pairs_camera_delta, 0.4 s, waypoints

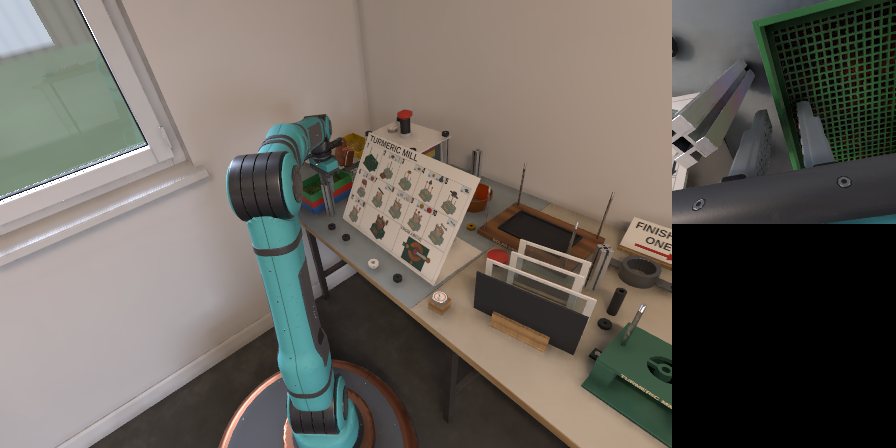R -27 -125 1292, 15 78 60, -59 -42 69, 24. Base. Camera 754, -15 -78 -60

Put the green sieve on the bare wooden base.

position x=+0 y=+1 z=+0 grip=-12
